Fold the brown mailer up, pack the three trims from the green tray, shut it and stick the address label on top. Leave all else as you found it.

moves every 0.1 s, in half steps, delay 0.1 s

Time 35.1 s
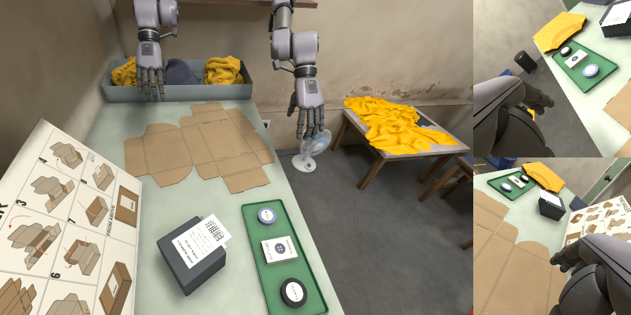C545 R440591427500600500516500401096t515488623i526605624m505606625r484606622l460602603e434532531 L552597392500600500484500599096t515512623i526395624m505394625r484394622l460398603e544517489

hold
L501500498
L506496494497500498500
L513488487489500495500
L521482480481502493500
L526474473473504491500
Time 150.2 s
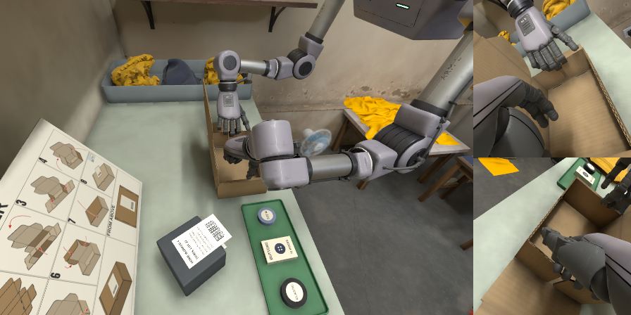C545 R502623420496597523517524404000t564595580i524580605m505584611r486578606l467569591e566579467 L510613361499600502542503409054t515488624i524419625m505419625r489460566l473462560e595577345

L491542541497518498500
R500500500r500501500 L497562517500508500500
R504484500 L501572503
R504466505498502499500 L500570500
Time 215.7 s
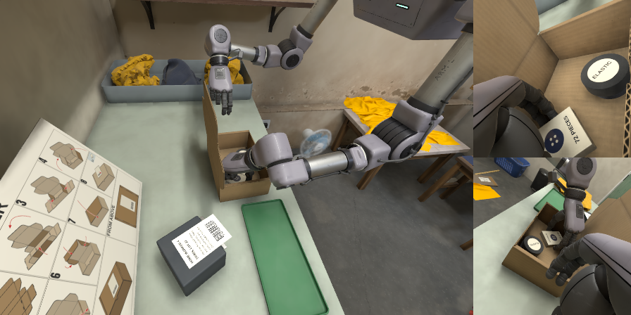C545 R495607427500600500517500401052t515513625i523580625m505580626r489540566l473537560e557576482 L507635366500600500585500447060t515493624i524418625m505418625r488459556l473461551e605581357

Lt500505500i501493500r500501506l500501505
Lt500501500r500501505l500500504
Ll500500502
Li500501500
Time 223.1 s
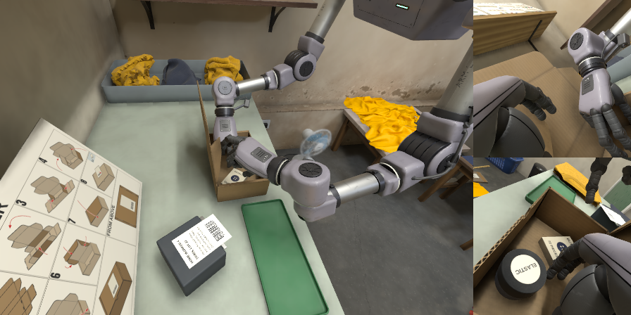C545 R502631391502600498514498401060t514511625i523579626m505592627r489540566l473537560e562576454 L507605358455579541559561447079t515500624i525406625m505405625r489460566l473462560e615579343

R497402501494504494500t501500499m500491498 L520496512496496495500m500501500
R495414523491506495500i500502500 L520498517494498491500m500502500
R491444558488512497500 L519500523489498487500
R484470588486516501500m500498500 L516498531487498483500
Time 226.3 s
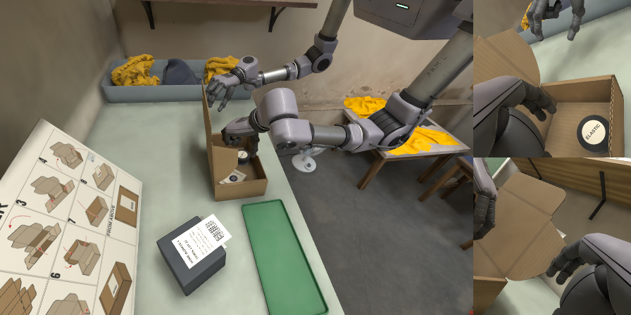C545 R486608429458577452449436442057t515511624i524583625m505583625r489540566l473537560e592581490 L510614380500600500579500438078t515500624i525406625m505406625r489460566l473462560e604582368

Rt500495500i500505500m500505500 L500538507501508498500
Rt500492500i501508500m500509500 L499552506500506500500
Rt500490500i501510500m500510500 L498560503
Rt500491500i501508500m500508500 L497562501
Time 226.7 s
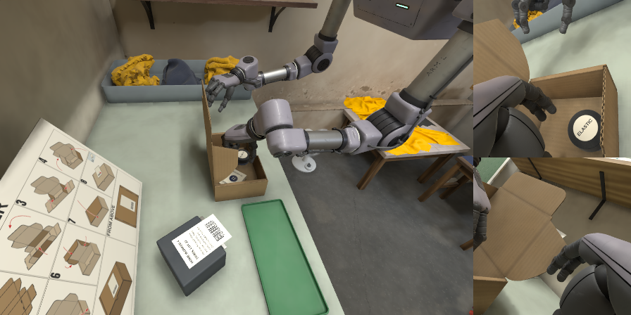C545 R486608429458577452449436442070t515505624i524589626m505590625r489540566l473537560e592581490 L509622382500600500576500435078t515500624i525406625m505406625r489460566l473462560e604581368

L498560499
Rm500502500 L498548499
R496500500500502500500 L500536500
R480498497 L500526500
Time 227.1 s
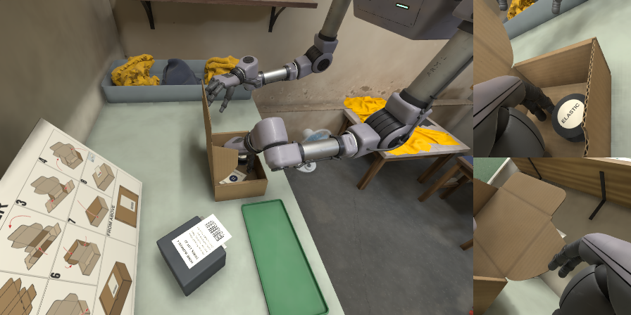C545 R486608429458577452449436443083t515497624i525596626m505596625r489540566l473537560e592581490 L509634382500600500576500435078t515500624i525406625m505406625r489460566l473462560e604582368

R462496493500504500500 L500520500
R447494487500504500500 L501524498
R450494479500506500500 L504530498
R488496477 Lm500497501
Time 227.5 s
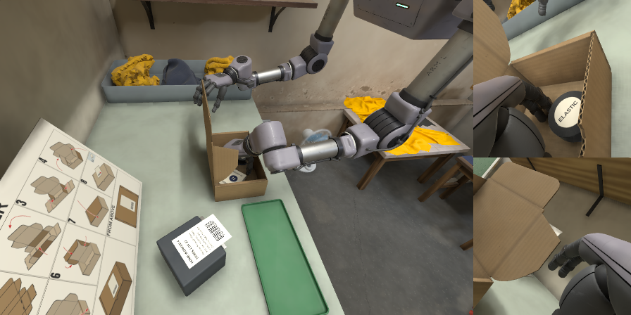C545 R477607427456577453448436444084t515497624i525596626m505596625r489540566l473537560e586581488 L508636382499600501576501435080t516503624i525407625m505409624r489460566l473462560e604581368

R531500479 Lt499496501
R560504490 Lt498495501m500495502
R570506493 L509530496t497494501m500495502
R574506482500498500500 Lm500494502
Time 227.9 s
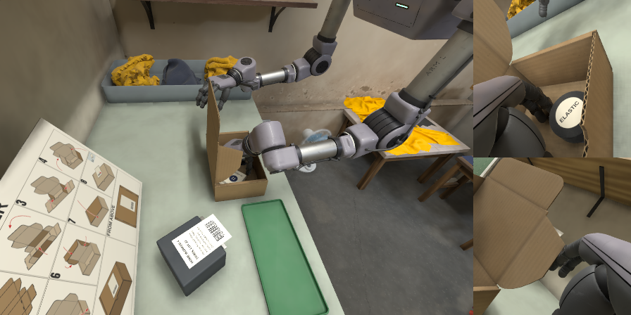C545 R484607424455577454447436445083t515497624i525595626m505596625r489540566l473537560e590582485 L507636382499600501576501435080t517504624i525407625m505410624r489460566l473462560e604581368

R571504464500494500500 Lt497492501m500493502
R548498447500484500500 Lt497491501m500492502
R525492436502474501500 Lm500492502
R505490435502470501500i500503499 Lt496491501m500492502
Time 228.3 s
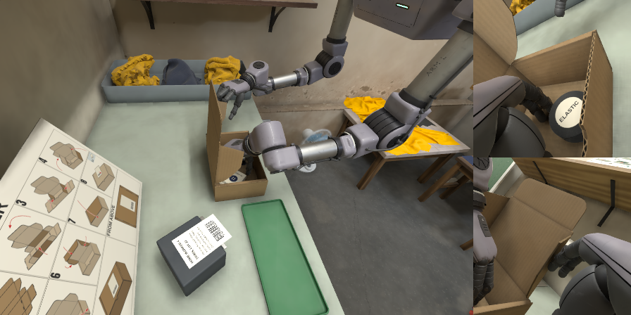C545 R496607416459576450451435441082t515497624i525593626m505596625r489540566l473537560e601582480 L508635382499600501576501436080t516502624i525406625m505409624r489460566l473462560e604581368

R494492433500468500500 Li500501500
R480496441500466500500i500505499 Lt496490501m500491503
R467498447500468500500 Lt496490501
R462500463501476498500i500501500 Lt496490501m500491503
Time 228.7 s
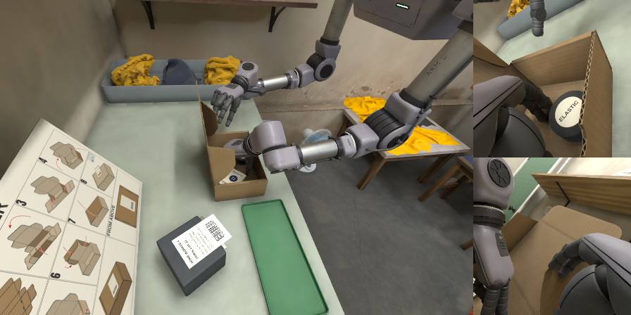C545 R494606402471576442467435431083t515497624i525597625m505594625r489540566l473537560e590583473 L508635382499600500577501436079t516502624i525407625m505408625r489460566l473462560e604581368

R465502476501486498500i500499500m500503500 Lm500490502
R478502489 Lt495489501
R492500498500498500500i500499500m500503500
Rm500504500 Lt495489500m500490501
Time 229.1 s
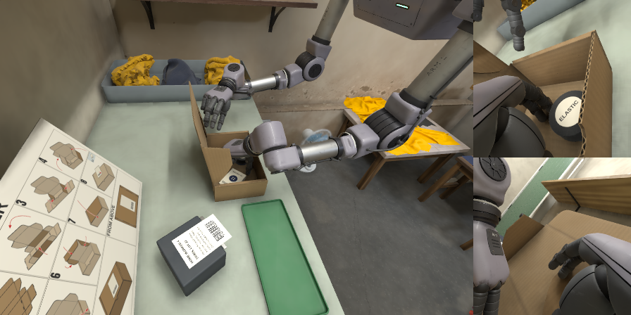C545 R488606397477577440473436428083t515497624i525596625m505594625r489540566l473537560e577582469 L508635382499600501577501436079t516501625i525407625m505408625r489460566l473462560e604581368

R503500502 Lm500490501
R519502507503504499500 Lt495489500
R539504517504506498500 Lm500490502
R554508531508504495500 Lt494489500
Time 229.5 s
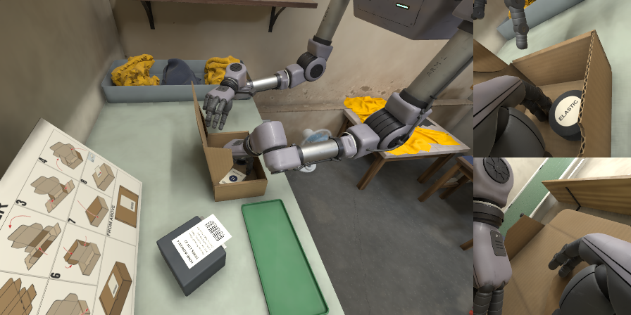C545 R491606398477577441472436428085t515497624i525596625m505597625r489540566l473537560e579582470 L508635382499600501577501436079t516501624i525407625m505407625r489460566l473462560e604581368

R556510546510500495500 Lm500490502
R548512564515494495500
R531512575515488495500
R503514588518484494500m500499500 Lt495490501
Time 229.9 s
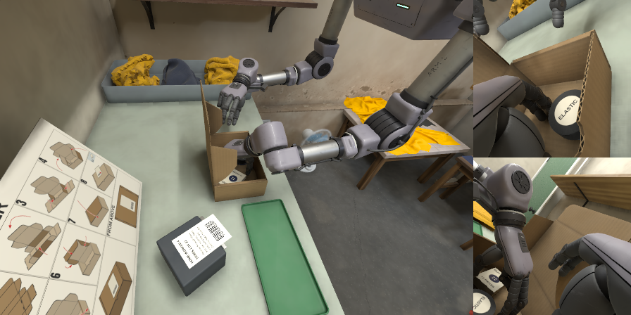C545 R502609409480583448471444422085t515497624i525596625m505598625r489540566l473537560e589583478 L508635381499600501577502436078t515499624i525407625m505406625r489460566l473462560e604581368

R475516590519480493500m500498500
R446516570521476492500
R422518544522474490500
R404516512521474489500 Lm500490501
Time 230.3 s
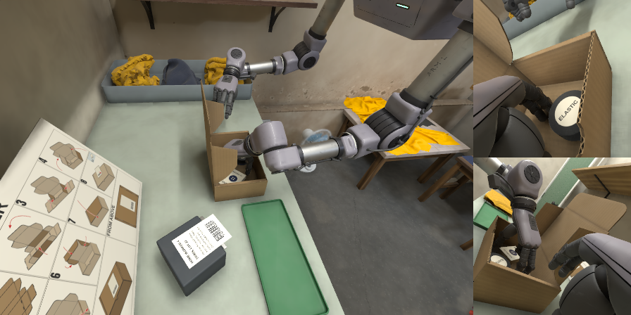C545 R496613425492590458482457412084t515497624i525596625m505596625r489540566l473537560e578580493 L508635382499600501577501436077t514499624i525407625m505407626r489460566l473462560e604581368

R396514490518476490500 L507530500
R400512479518476490500 L507514500m500490501
R407514476518478490500 L506494501t496491501
R435512456517480492500 L504460505
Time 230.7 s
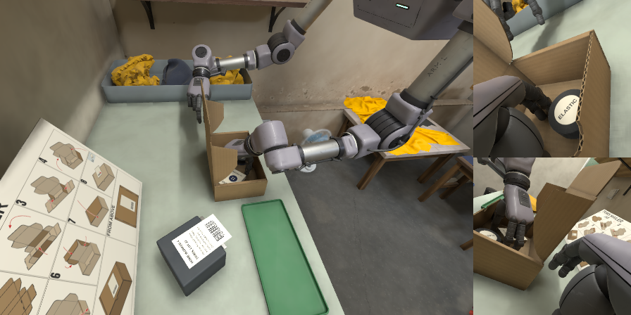C545 R475616424506595469496470405084t515497624i525596625m505596625r489540566l473537560e548571483 L509635381499600500577501436073t511493625i525407625m505403626r489460566l473462560e605582368

R471512424515484495500 L501424505t503505500m500501500
R505512403511488497500 L503408499t504508499m500507499
R523514397508490498500 L505402499t504508499m500508499
R528512400507492497500 L510400495503498502500
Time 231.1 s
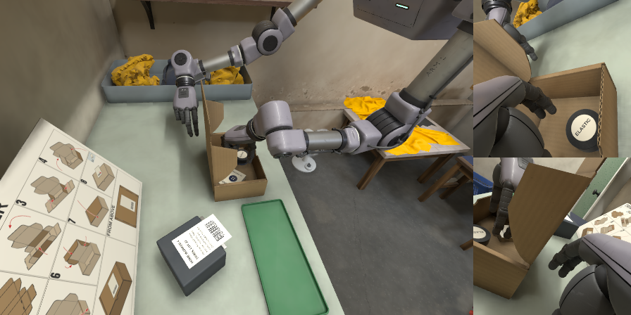C545 R470619407514597479506479403084t515497624i525596625m505596625r489540566l473537560e531559467 L509619382500600500576500435076t514496625i525407625m505403626r489460566l473462560e605582369

R527510402505494499500 L516400486506494506500m500503500
R529512410504496500500 L523400477508490507500t500501500
R529516429503496499500 L527402472506488509500
R527516448 L526400473506488509500
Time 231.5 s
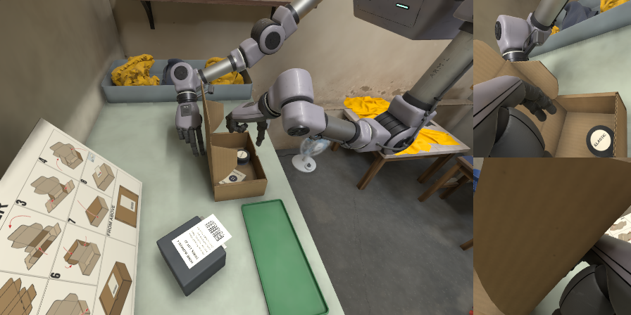C545 R477621388516597484510482402084t515497624i525596625m505596625r489540566l473537560e529554454 L513597378495600503580506440078t515499624i525407625m505407626r489460566l473462560e605582365

R522512464 L526400473508488510500
R515510479 L526400473508488510500
L526402473506488509500
L508408475508490507500
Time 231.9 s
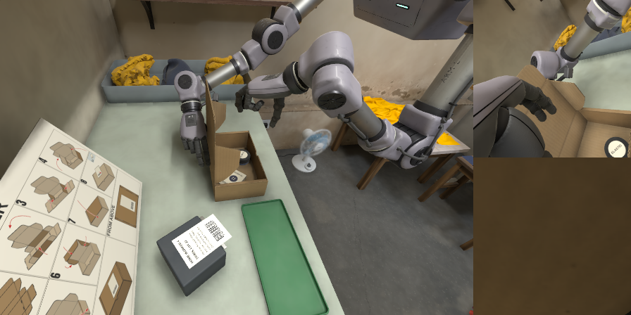C545 R481624381516597484511483402084t515497624i525596625m505596625r489540566l473537560e529552449 L518576373486599507584515448078t515500624i525407625m505407626r489460566l473462560e606580351

Rt501501500 L486414473508492507500
L456436476504494505500
L433464480
L426488488
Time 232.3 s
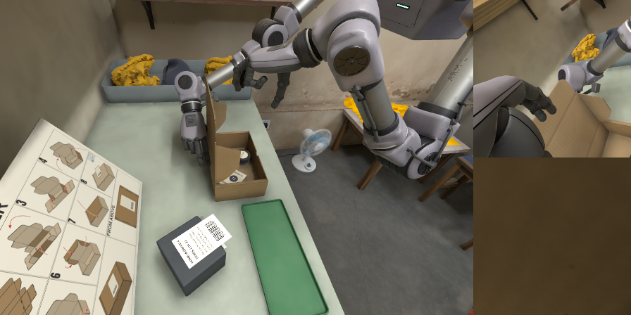C545 R481624381516597484511482402083t515498624i525596625m505596625r489540566l473537560e530552449 L513560368482598510586521453078t515500624i525407625m505407626r489460566l473462560e597575338

Rt500499500 L431504486
L446512488
L459514491
L473508495
